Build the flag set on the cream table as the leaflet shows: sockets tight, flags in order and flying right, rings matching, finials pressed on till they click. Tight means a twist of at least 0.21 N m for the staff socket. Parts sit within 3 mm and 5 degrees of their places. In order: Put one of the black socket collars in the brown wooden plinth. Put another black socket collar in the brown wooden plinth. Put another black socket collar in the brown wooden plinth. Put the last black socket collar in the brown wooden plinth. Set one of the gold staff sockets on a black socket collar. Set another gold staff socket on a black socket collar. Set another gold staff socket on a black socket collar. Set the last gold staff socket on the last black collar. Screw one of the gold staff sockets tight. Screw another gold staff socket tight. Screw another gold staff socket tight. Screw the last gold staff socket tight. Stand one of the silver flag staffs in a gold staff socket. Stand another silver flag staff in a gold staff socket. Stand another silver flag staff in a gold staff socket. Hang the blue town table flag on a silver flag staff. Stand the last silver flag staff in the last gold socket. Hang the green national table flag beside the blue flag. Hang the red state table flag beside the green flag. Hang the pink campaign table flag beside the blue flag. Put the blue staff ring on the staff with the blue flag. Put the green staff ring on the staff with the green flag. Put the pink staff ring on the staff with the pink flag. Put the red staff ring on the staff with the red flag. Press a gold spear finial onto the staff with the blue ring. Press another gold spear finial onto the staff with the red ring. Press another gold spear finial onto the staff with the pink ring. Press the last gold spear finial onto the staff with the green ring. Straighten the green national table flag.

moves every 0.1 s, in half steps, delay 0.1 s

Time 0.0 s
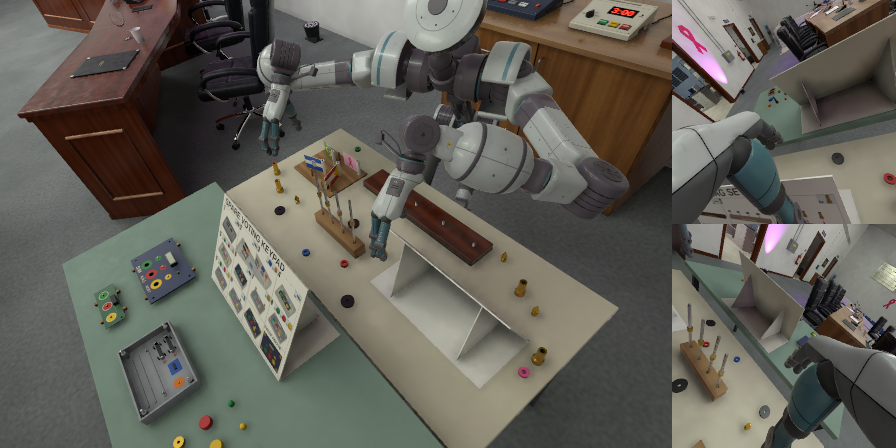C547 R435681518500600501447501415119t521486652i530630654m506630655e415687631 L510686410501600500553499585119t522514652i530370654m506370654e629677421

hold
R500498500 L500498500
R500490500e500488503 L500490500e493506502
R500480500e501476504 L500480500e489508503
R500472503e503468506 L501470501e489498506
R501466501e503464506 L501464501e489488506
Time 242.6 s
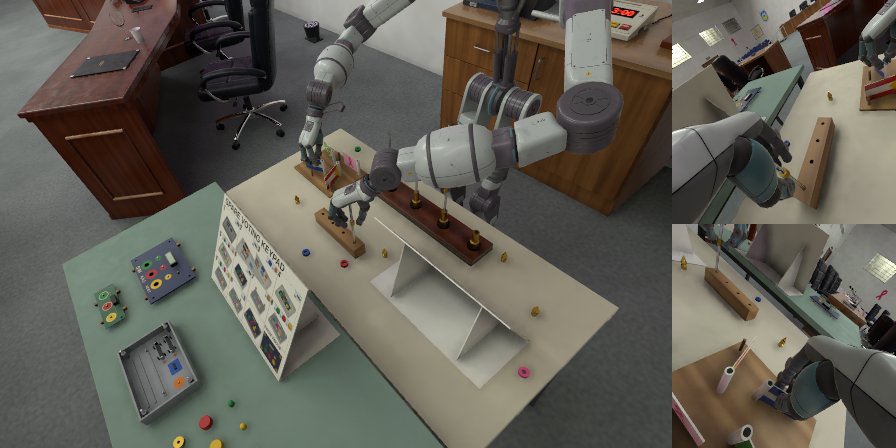C547 R448738560500600500442500419000t522548654i534568655m509570654e506664686 L484719453500600501599500486023t521463653i534419654m509420655e617633430

Rt500504498i499498499m500500499 Lt500502501m500501500
Rt501509497i499497499m500499498 Lt500498500i500503500m500504500
R500500500t501513496i499494498m500497497 Lt500496500
Li500504500m500504500
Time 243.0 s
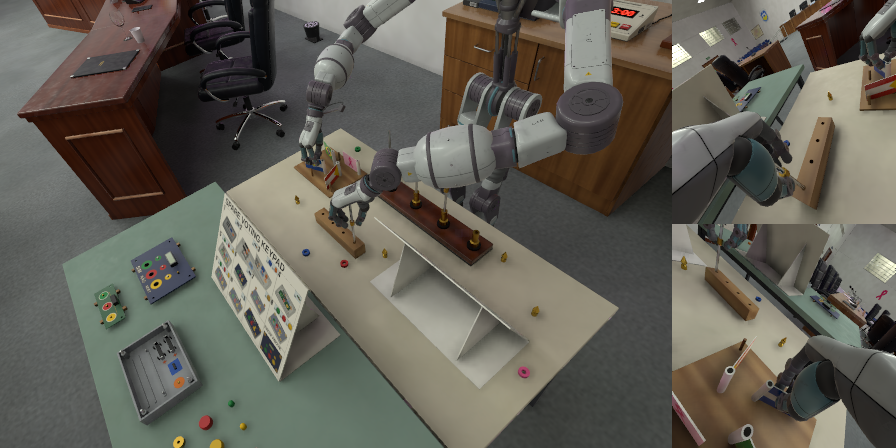C547 R448738560500600500442500419000t521549653i534567655m509569654e506664686 L484719453500600501599500486020t521462653i534421654m509423654e617633430

Rm499495498 Lt500497500i500504500m500504500
Rm499495498 Lt500497500i500504500m500504500
Lt500497500i500504500m500505500
Lt500496500i500504500m500505500
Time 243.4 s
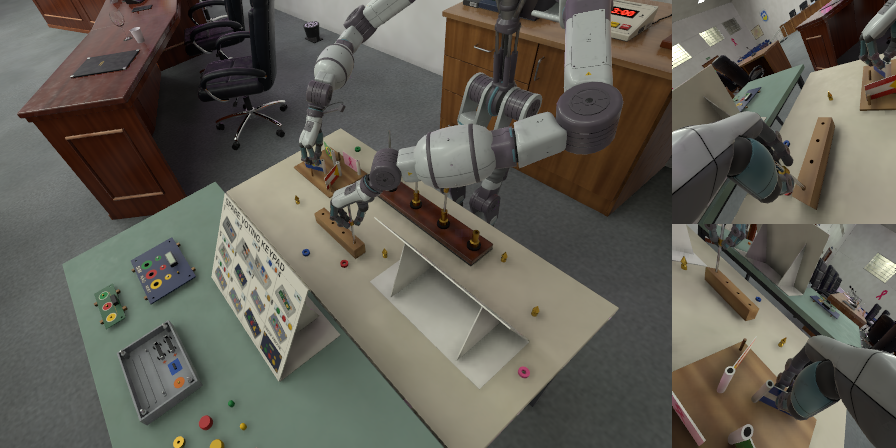C547 R448738560500600500442500419000t521550653i534567655m509569654e506664686 L484719453500600501599500486010t522457653i534426654m509428654e617633430

Lt500501500i500505500m500505500
Lt500498499i500501499m500500499
Lt500492498i499501499m500501499
Lt501487496i499502499m500503498
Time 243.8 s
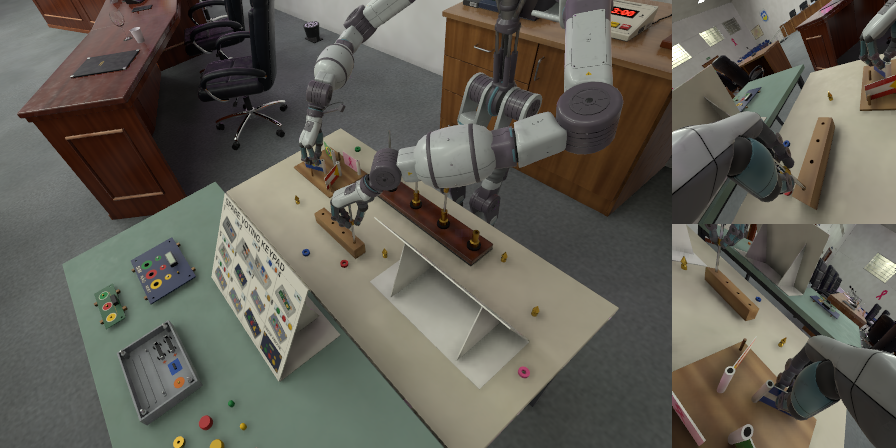C547 R448738560500600500442500419000t521550653i534567655m509569654e506664686 L484719453500600501599500486006t522458653i534430655m509432655e617633430

Li499504499
Li499506498m499506497
Li499507498
hold
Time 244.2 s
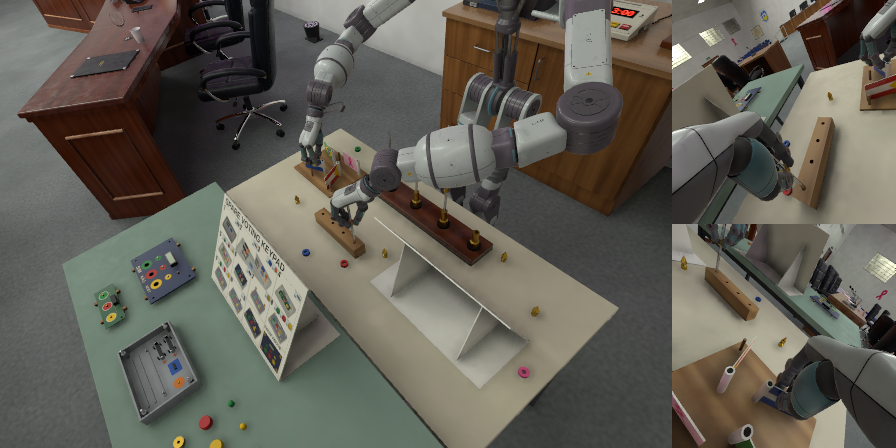C547 R448738560500600500442500419000t521550653i534567655m509569654e506664686 L484719453500600501599500486003t522454652i534428655m509431654e617633430

Lm500503499
R500492500 L500492500t500495499i499505498m500501500
R500478500 L500480500
R500462500 L500454500
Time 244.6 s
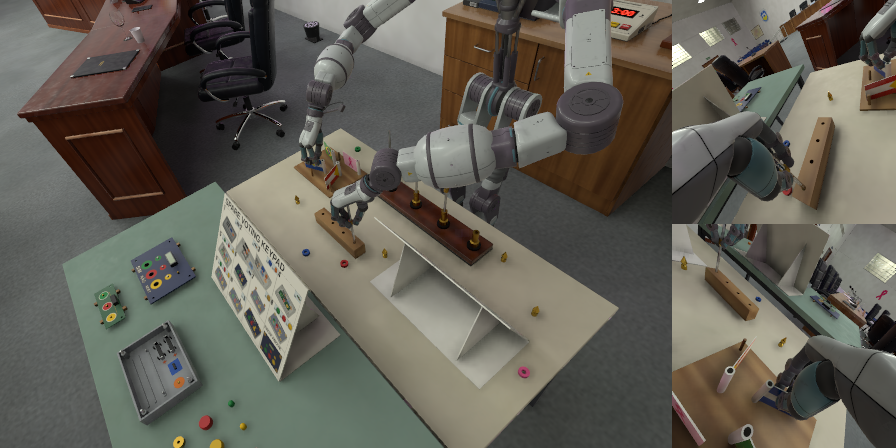C547 R448737560500600500442500419000t521550653i534567655m509569654e506664686 L484719453500600501599500486003t522454652i534429655m508433653e617633430

R503448497 L501428501t500493498e507462487
R510438481 L508406500
R519436460501504499500 L520398497
R532438439501506499500 L538406492
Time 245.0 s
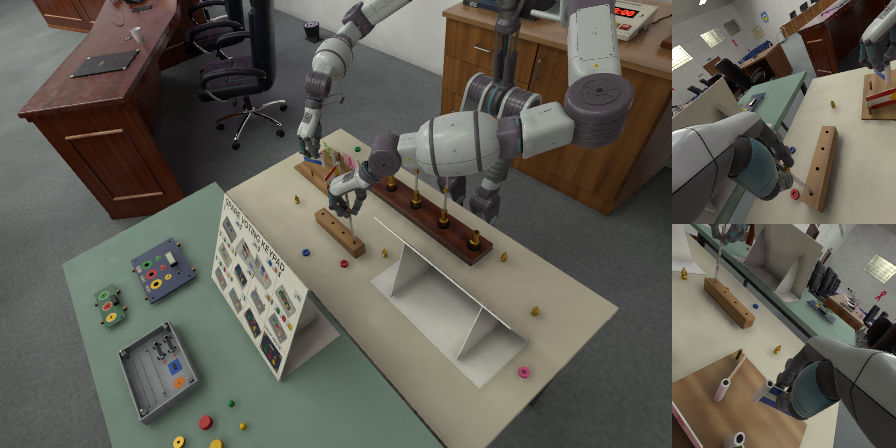C547 R449727559499600499442499419000t521550653i534567655m509569654e504661687 L484704453499600500599501486003t521454653i534429654m508433654e620626427

R537436422500506500500 L559416488t501492497i498506498m500502499e560454478
R541436415500508500500 L582432485t501491497m500503499
R544436412500508500500 L595448483t501490497i498507498
R547440412501508501500 L604468482
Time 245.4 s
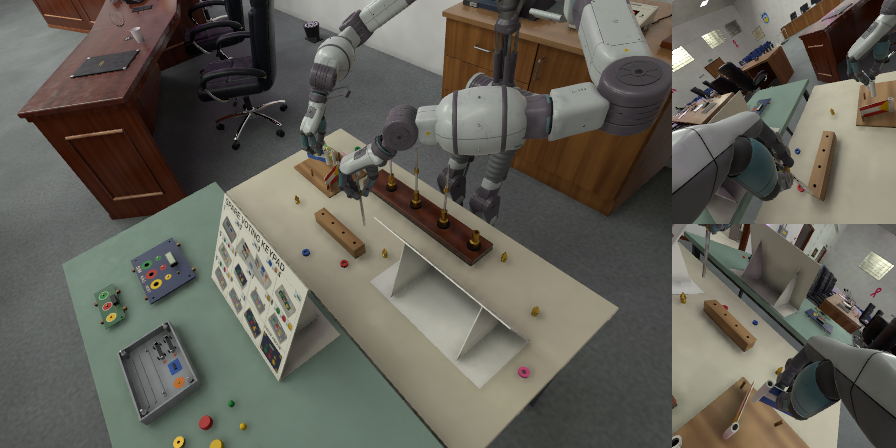C547 R456714544500600499438499422000t521550653i534567655m509569654e501666676 L496686451499600500599501486002t522453652i534428654m508433654e632617423

R547442412501508501500 L607482481
R551440416500506500500e479518407 L609494480
R555438423500506500500e480512408 L609504480
R564438428501508501500e486512408 L609508480
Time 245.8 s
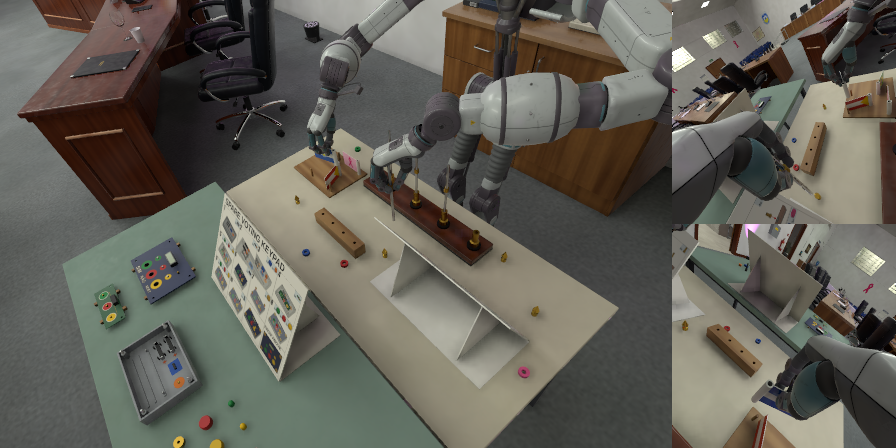C547 R466701525500600499433499425000t521550653i534567655m509569654e497672657 L518682447499600500599501486002t522453652i534428655m508433654e655613422

R571438435501508501500e490512407 L610512481500502497500
R577438441500508500500e493510410 L610514481
R581440451501508499500 L609518480
R587438459501508499500 L609518480t501493498m500502499
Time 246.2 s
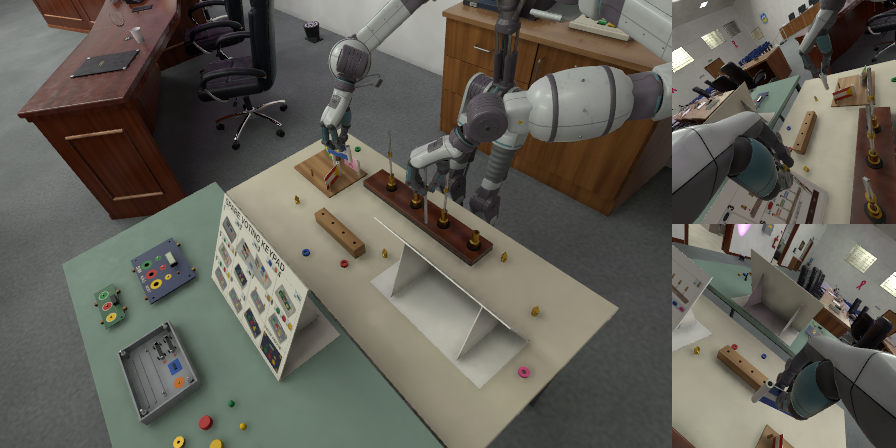C547 R481688512500600499429499430000t521550653i534567655m509569654e495674638 L541684443500600500599500485002t522453652i534428655m508433654e678610425

R590438468501508501500 L607518481t501492498
R594442475501508501500 L603522483
R597444480503508500500t502510497m500495497 L595526483t501493498i499506498m501501500
R589450486501506499500 L572526486t500494498
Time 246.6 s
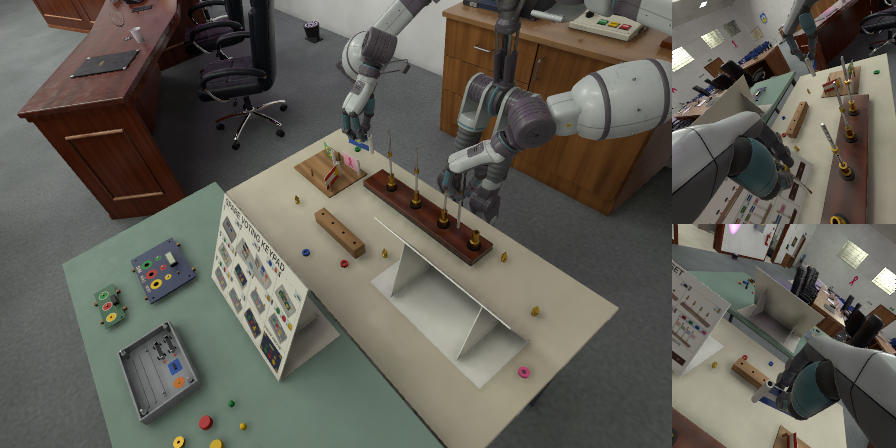C547 R500675504499600499425499434000t521550653i534567655m509569654e496676620 L564688440500600500599500485002t522454653i534429655m508433654e699605432

R575460489501506499500e506494431 L539520491
R562470491e486472445 L517514497
R558470489501504501500e448424458 L508512497t501493498
R559472491501504501500e423380464
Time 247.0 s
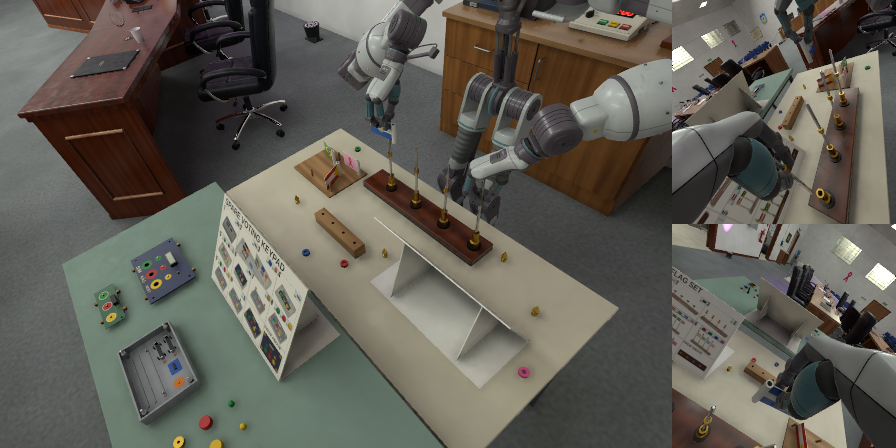C547 R517666502500600499422499438000t521550653i534567655m509569654e496674606 L574692438500600501599500485003t522454653i534429655m509432654e707603436

R565474491501506499500e424362460 L501502499t501492498
R555488495e451398464
R537500497e480450478 Lm500502499
R518510498500502497500e496486490 Li498507498
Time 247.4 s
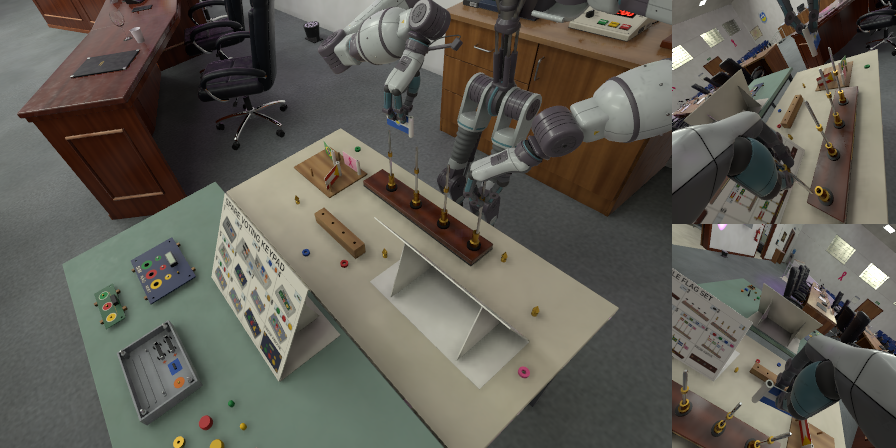C547 R529661500498600499420498440000t521550653i534567655m509569654e483650597 L575693437500600501599500485003t522454653i534429655m509432654e707603436

Re499496496
L499498501
hold
hold
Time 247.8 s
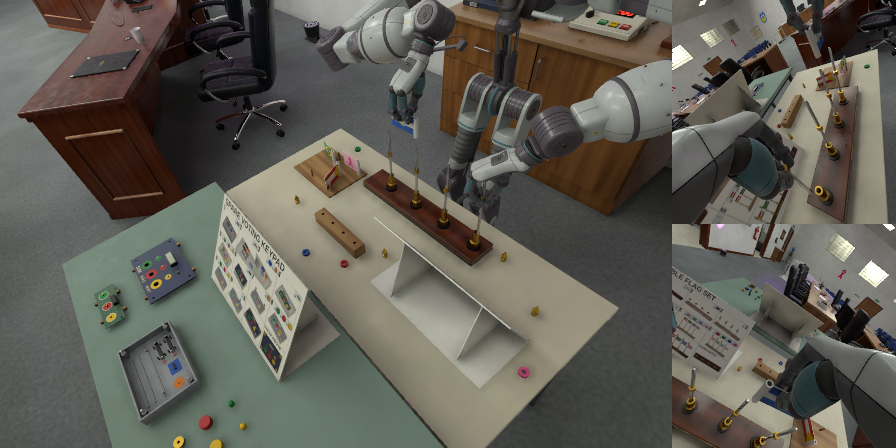C547 R532662500500600499419499441000t521550653i534567655m509569654e482648596 L575693438500600501599500485003t522454653i534429655m509433654e707603436

hold
hold
R501500499
hold
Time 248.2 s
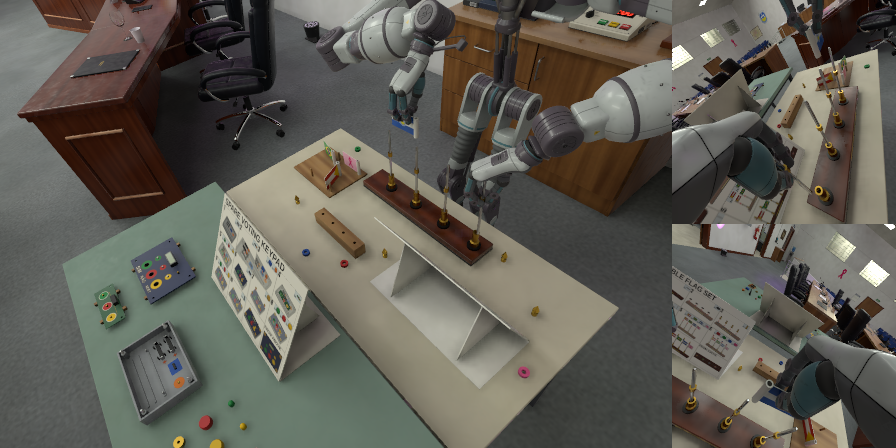C547 R532662500500600499419499441000t521550653i534567655m509569654e482648596 L575693438500600501599500485003t522454653i534429655m509433654e707603436

hold
L506506508500498503500
L512510517502498507500
L512514517
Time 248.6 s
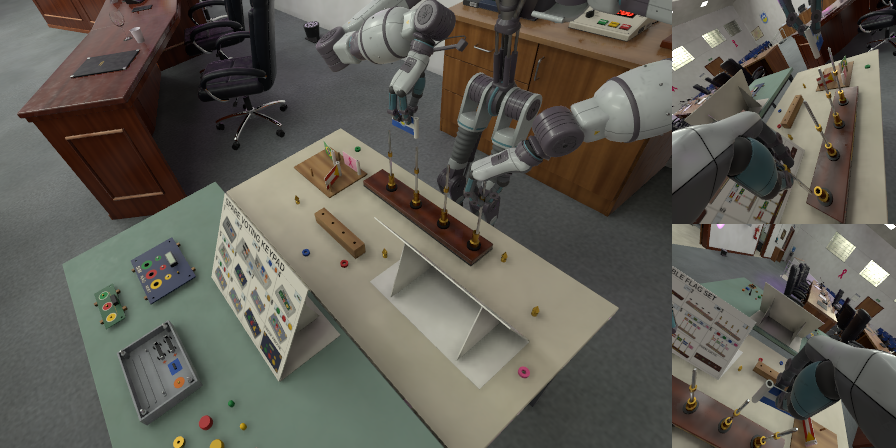C547 R532662499500600499419499441000t521550653i534567655m509569654e482648596 L575694439499600501599501486003t522454653i534429655m509433654e708603436

R501498501 L507516513501500504500
L500516506
L497514500
L496510499
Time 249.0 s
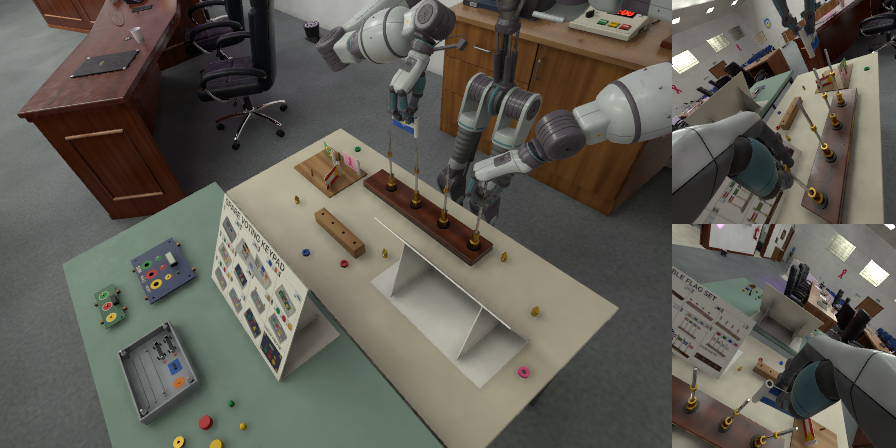C547 R532662500500600499419499441000t521550653i534567655m509569654e482648596 L576697441496600502599504486003t522454653i534429655m509433654e710603437

L500508500
hold
hold
hold
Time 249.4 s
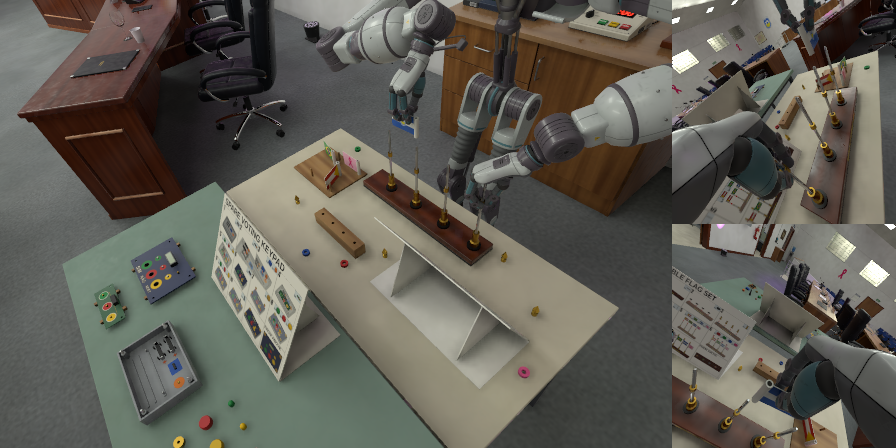C547 R532662499500600499419499441000t521550653i534567655m509569654e482648596 L576698441496600502599504486003t522454653i534429655m509433654e709603437

hold
L500510500
L500522500
L500536500
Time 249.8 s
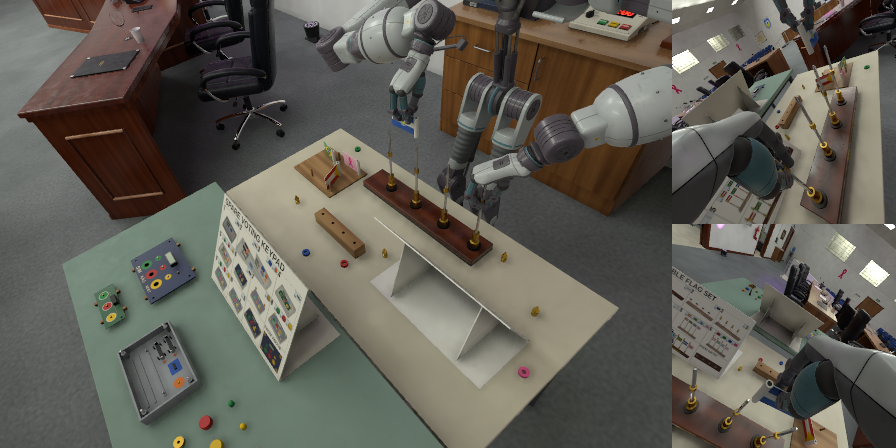C547 R532662499500600499419499441000t521550653i534567655m509569654e482648596 L576700441496600502599504486003t522454653i534429655m509433654e709603437

L500542500
L499536499
L500524500
L500510500
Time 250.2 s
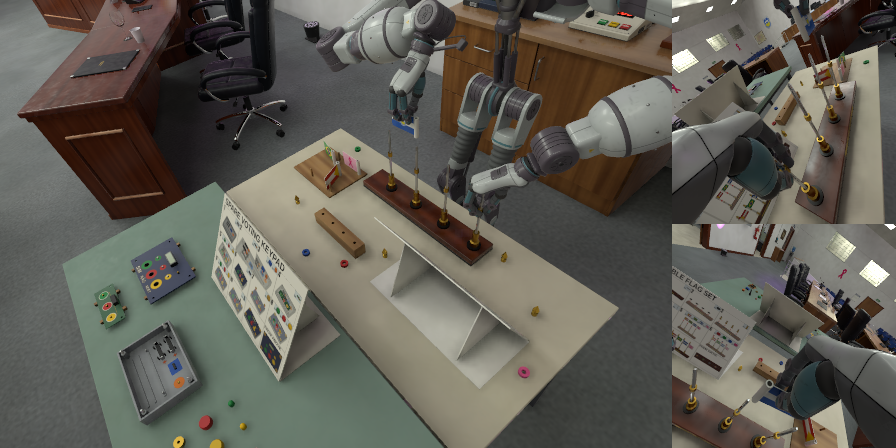C547 R532662499500600499419499441000t521550653i534567655m509569654e482648596 L576707441496600502599504486003t522454653i534429655m509433654e706605436

Rt501509497i498494497 Lt501491497i498508497
Lt501490497
hold
hold
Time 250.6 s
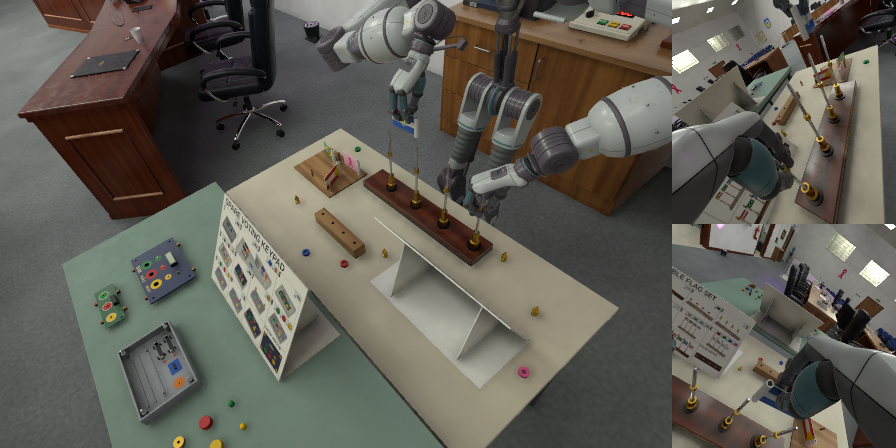C547 R532662500500600499419499441000t521550653i533567654m509569654e482648596 L576707441496600502599504486002t522454653i534429655m509433654e706606436

R503506497501502501500e497492497
R504512496500504503500e496486493
R507520493499508504500e494478489
R508526491497510506500e493474485
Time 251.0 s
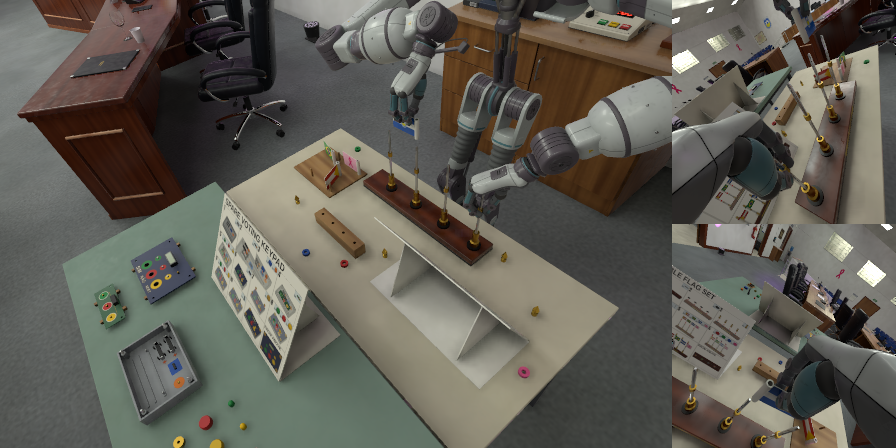C547 R533664499498600499418498443000t521550653i533567654m509569654e482647595 L576707441496600502599504486002t522454653i534429655m509433654e706606436

R504522493499508504500e491474489
R500518494499504501500e491478497
R496514496e492480503
R494512500e490480504
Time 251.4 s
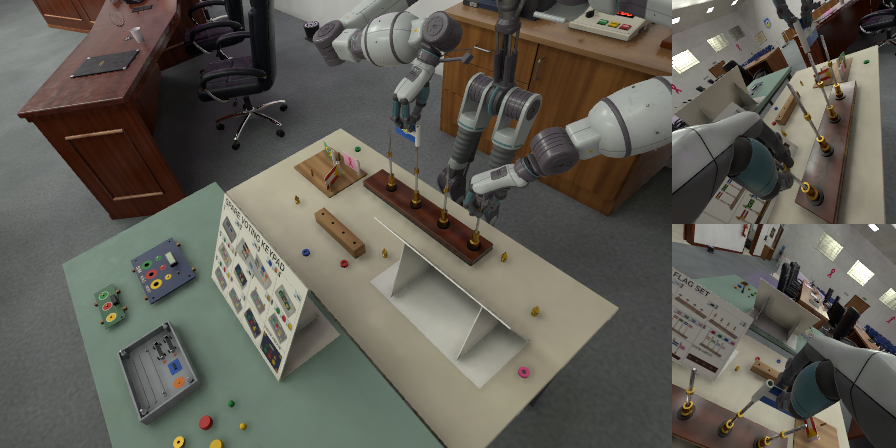C547 R534669498496600498415496447000t521550653i533567654m509569654e480642593 L576707441496600502599504486002t522454653i534429655m509433654e706606436

R497508500e492478503
R500506500e493480499
R501504499e496486499
Re499496499
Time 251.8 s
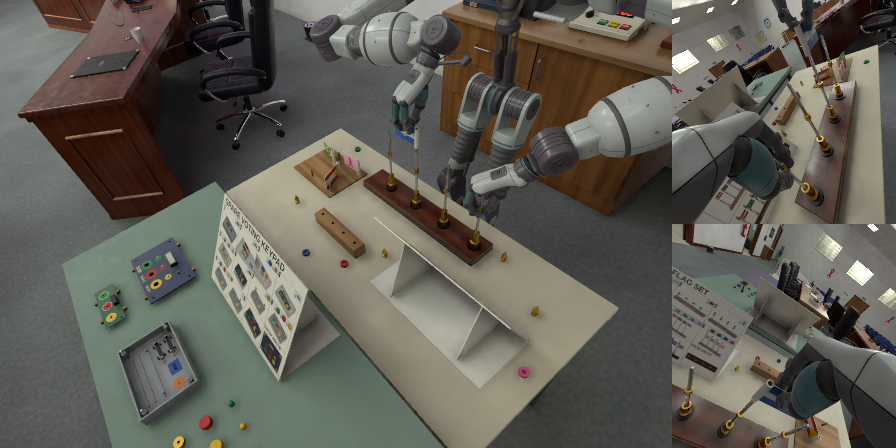C547 R533670498496600498415496447000t521550653i533567654m509569654e478637593 L576707441496600502599504486002t522454653i534429655m509433654e706606436

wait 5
R499500499 Lm500500501
hold
hold
hold
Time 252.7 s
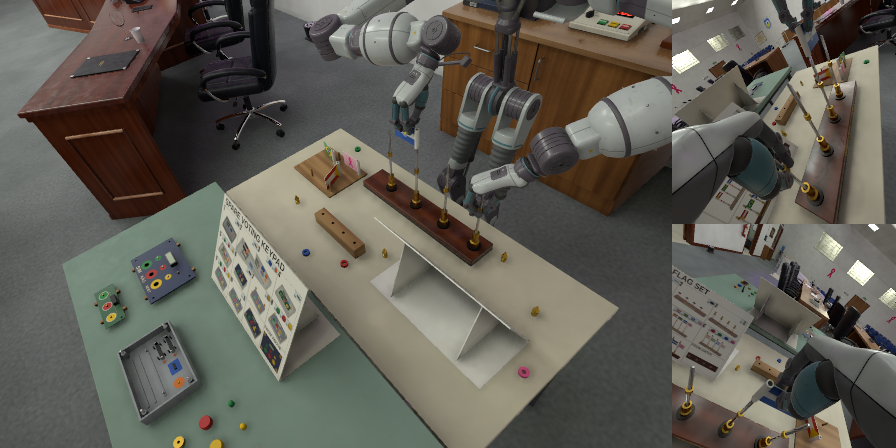C547 R533671498496600498415496447000t521550653i533567654m509569654e478637594 L576707441496600502599504486002t522454653i534429655m509433654e706606436

R499514499e496484501
R499532499e490470502
R499548499e489460500
R500560500e494478503
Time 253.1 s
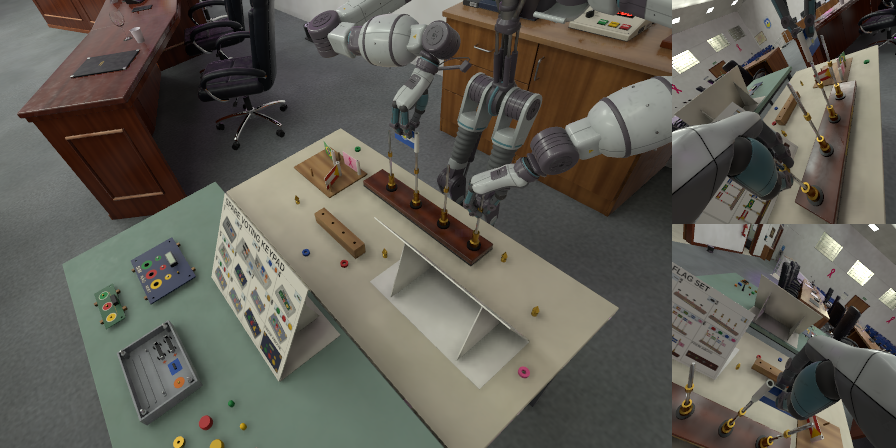C547 R533675498496600498415496447000t521550653i533567654m509569654e477634594 L576707441496600502599504486002t522454653i534429655m509433654e706606436

R497564500e502506507
R499566501e506526508
R500552500e507526507
R500532500e504516504
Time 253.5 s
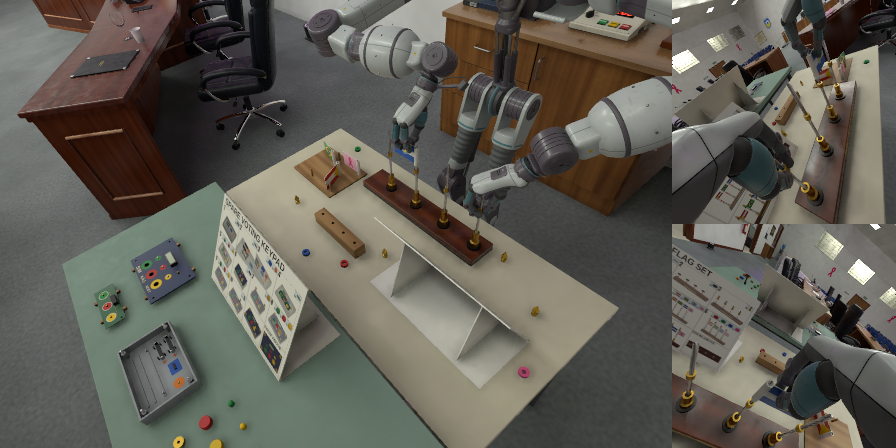C547 R533688498496600499415496447000t521550653i533567654m509569654e477633595 L576707441496600502599504486002t522454653i534429655m509433654e706606435

R500516500e503508503
Re501504501
hold
hold
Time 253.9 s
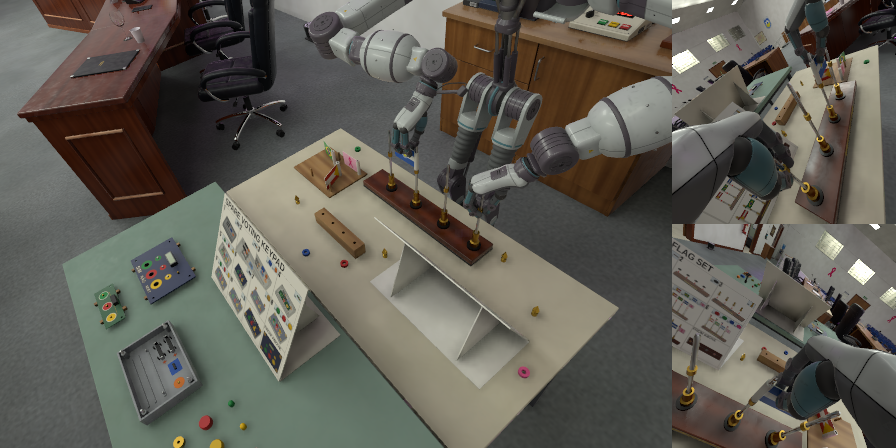C547 R533691498496600498415496447000t521550653i533567654m509569654e477636596 L576707441496600502599504486002t521454653i534429655m509433655e706606436

Rt501507498i500496499m499496498 L500504500t501493498i499506498m500501499
Rt500502499i500499499m500499499 L500500500t500498499i500502499m500501500
Rt500499500i499500500m500501500 Lt500501500i500499500m500499500
Ri499500500
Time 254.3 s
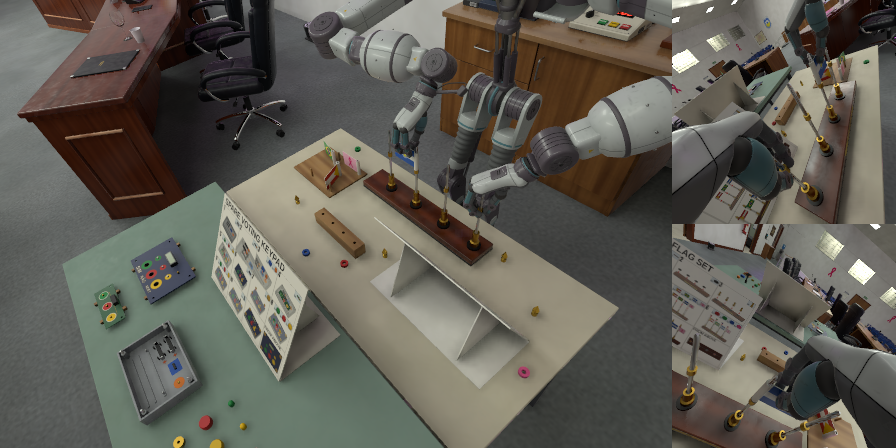C547 R533691498496600498415496447000t521550653i534568654m509569654e477636596 L576707441496600502599504486004t521455653i534429655m509433655e706606436

Rt500499500i500501500m500501500 Lt500501500i499499500m500498500
Rm500501500 L500498500
Rt500497500i500503500m500503500 L500488500t500503500i500498500m500496500
R500498500t500492500i500507500m500506500 L500472500t500507500i500493500m500490500
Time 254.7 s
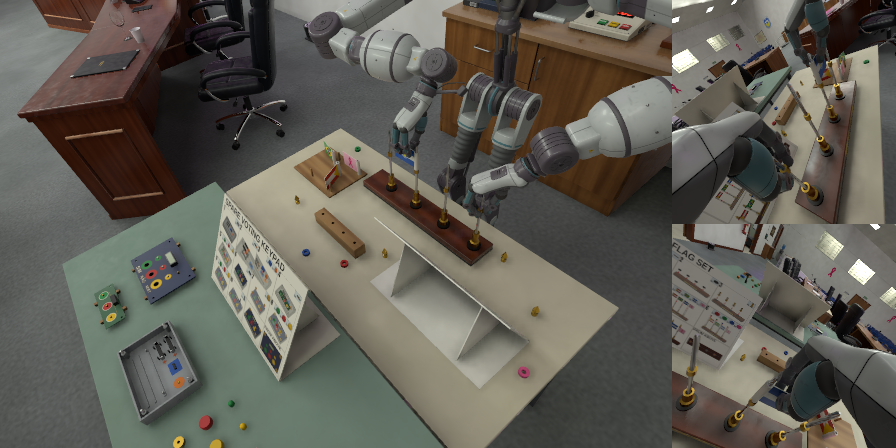C547 R533691498496600498415496447001t521548653i533569654m509571654e477636596 L576707441496600502599504486007t521456653i534426655m509431655e706606436

R500486500i500507500m500506500 L501444501t500510500i500490500m500487500
R500470500 L503422500t500506500i500494500m500491500
R500444500t501497500m500501500 L503408500i500499500m500497500
R496426501e491460492 L501410501i500501500
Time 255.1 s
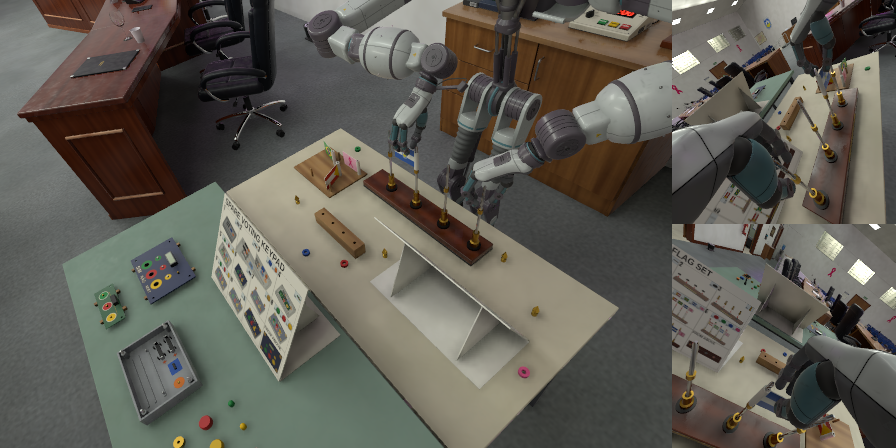C547 R533687498496600498415496447016t521540653i533576654m509577654e477634595 L576694441496600501599504486026t521465653i534418655m509418654e710603437

R477430509500502500500e485456510 L500428500
R454452516e481464537 L497452494
R427484527501504499500e480478570 L491482477
R406506534501504499500e480486592 L482502455
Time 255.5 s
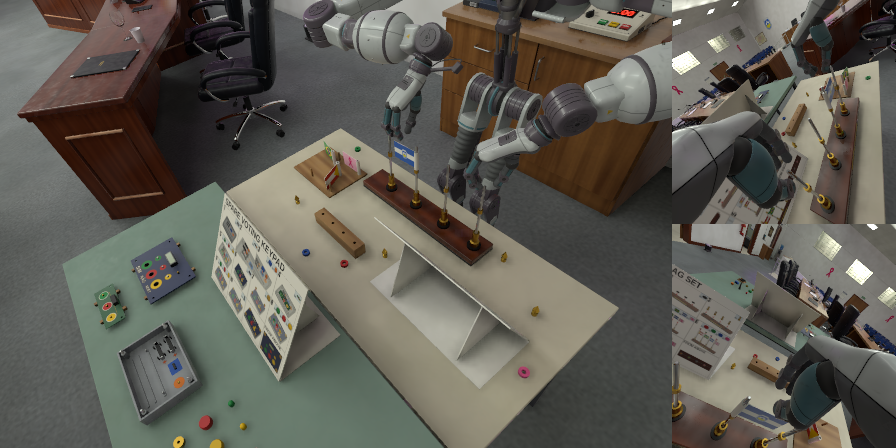C547 R526674500496600498415496448017t522539653i533576654m509577654e474627598 L576680440496600501599504486026t521465653i534419655m509419654e713599440

R397528537e483494601 L476522432500502497500
R400542537501502499500e489502598 L473538416499500496500
R403544537501504499500e494504595 L470542407497500497500
R406544540499504499500e500502592 L470544407e449516475
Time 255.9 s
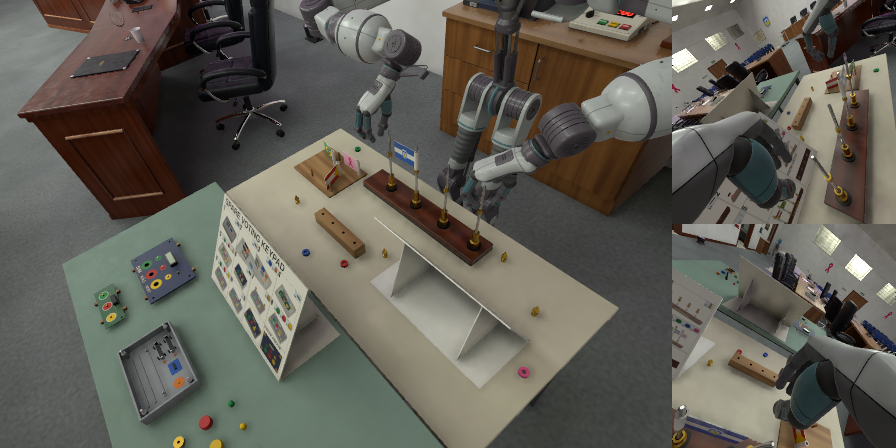C547 R505680508497600500414497450017t522539653i533576654m509577654e470625618 L571685425498600501599502486026t521465653i534419655m509419654e707602436

R410550547499504499500e504504593 L475546414499500499500
R415552556e508506592 L476540424497498497500
R420552565500504500500e511504592 L484530445
R430554572e514504592 L488520466
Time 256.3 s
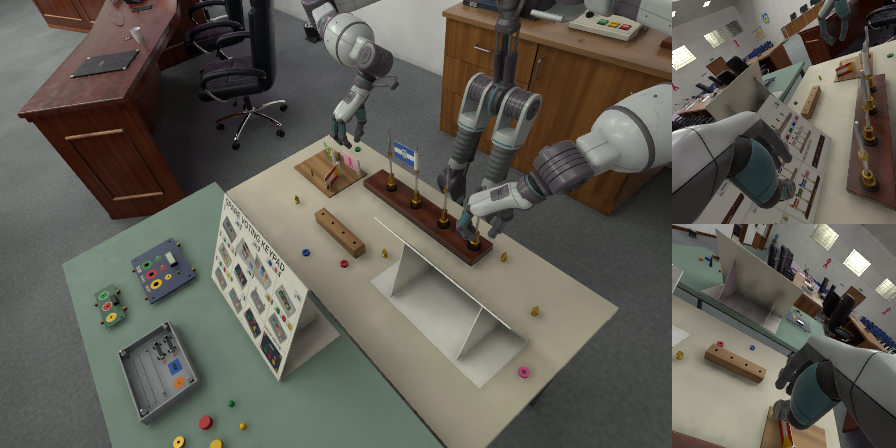C547 R486691518498600500413498452017t522539653i533576654m509577654e471625637 L566694408500600501599501486026t521465653i534419655m509419654e696606431

R439552577499504499500e518502593 L494508483497500500500
R446552584499504499500e521500593
R453550591500504500500e524498593
R460550595500504500500e528496592
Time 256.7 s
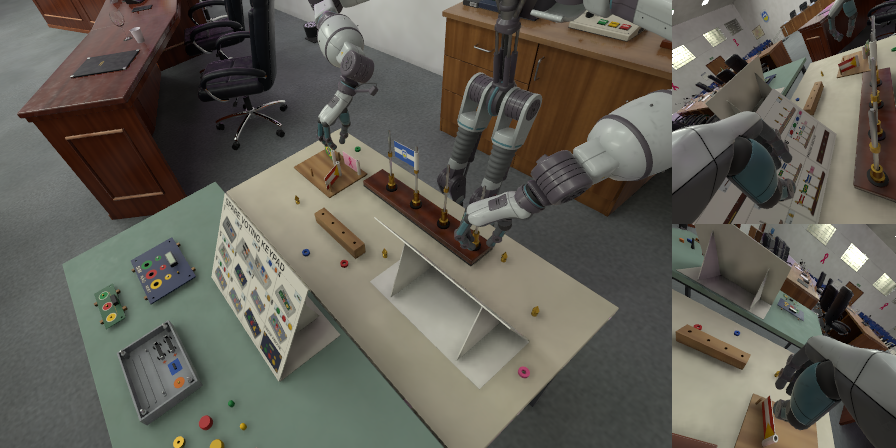C547 R474702535499600500411499454017t522539653i533576654m509577654e474626657 L565696404500600500599500486026t521465653i534419655m509419654e693607429

R466550595499504499500e532492590
R470550597
R473552597501504499500
R476554597501504499500
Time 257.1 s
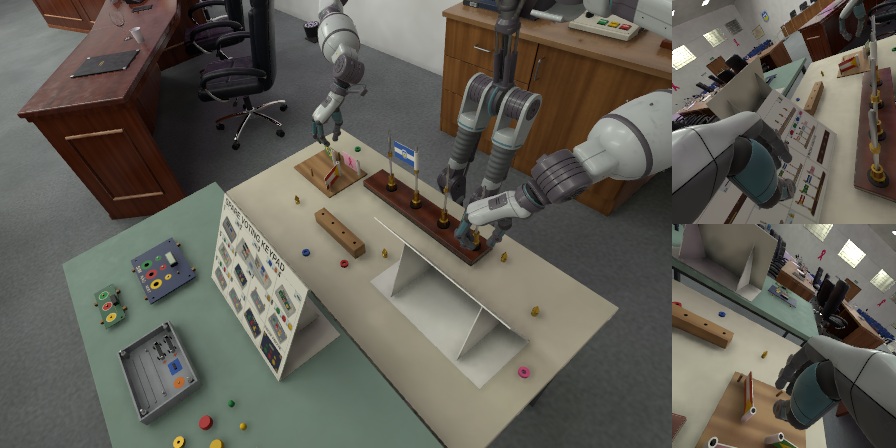C547 R467712556499600500410499456017t522539653i533576654m509577654e481624676 L565696404500600500599500486026t521465653i534419655m509419654e693607429

R476554588
R478556577500502500500e528490549
R487546551
R492532526500502500500
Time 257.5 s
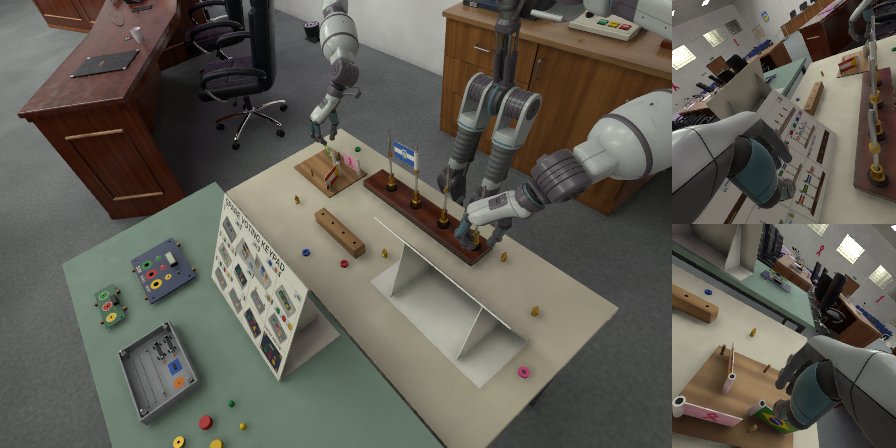C547 R462724573500600500409500458017t522539653i533576654m509577654e488623690 L565696405500600500599500486026t521465653i534419655m509419654e693607429

R497518509
hold
R500500500
hold
hold
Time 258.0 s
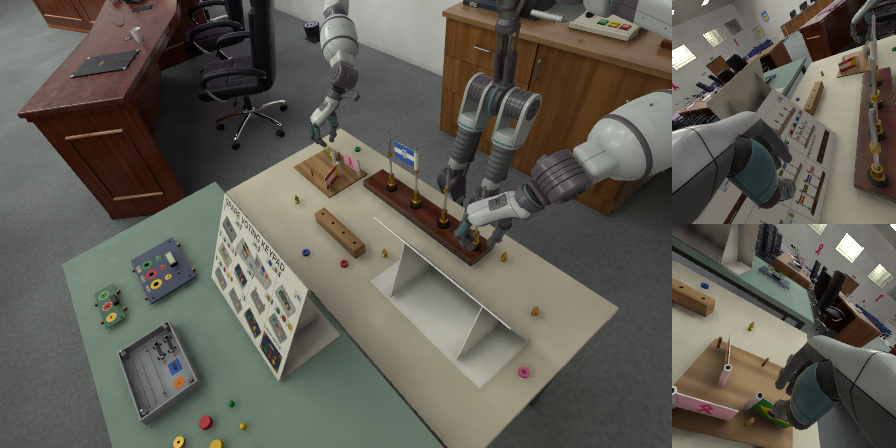C547 R461727575500600500409500458017t522539653i533576654m509577654e489623691 L565696404500600500599500486026t521465653i534419655m509419654e693607429

hold
R501510501
R503522503499502499500
R504536504
R503544503
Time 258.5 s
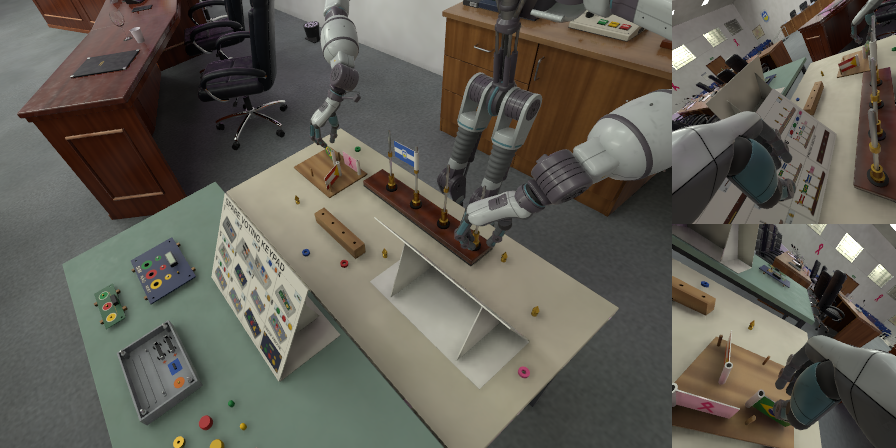C547 R462729575500600500409500459017t522539653i533576654m509577654e489624691 L565696404500600500599500486026t521465653i534419655m509419654e693607429

R501540501
R500528500
R500516500
hold
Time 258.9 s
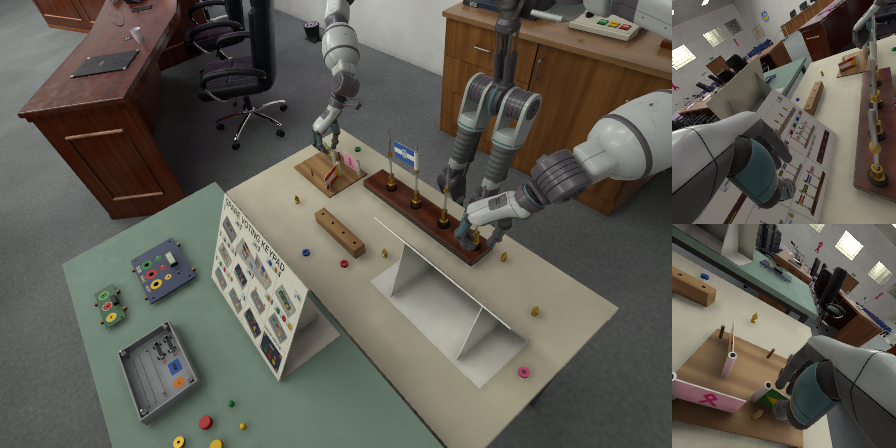C547 R462737576501600500409500459017t522539653i533576654m509577654e489628689 L565696404500600500599500486026t521465653i534419655m509419654e693607429

hold
Rt500501500i500499500
Rt500505500i500496500m500496500
hold
Rt500504500i500495500
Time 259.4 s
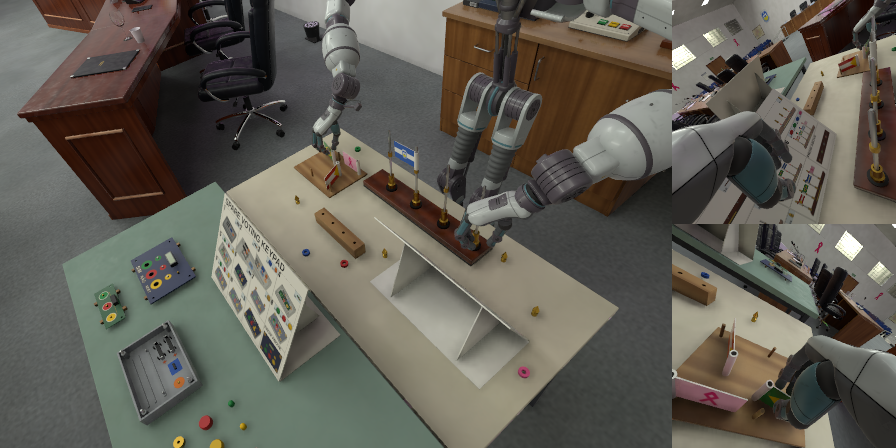C547 R462738576500600500409500459014t522541653i533575654m509576654e489628689 L565696404500600500599500486026t521465653i534419655m509419654e693607429

Rt500504500i500495500m500496500
Ri500495500m500496501
Rt499504500i500495500m500496501
Rt499504500i500496500m500495500
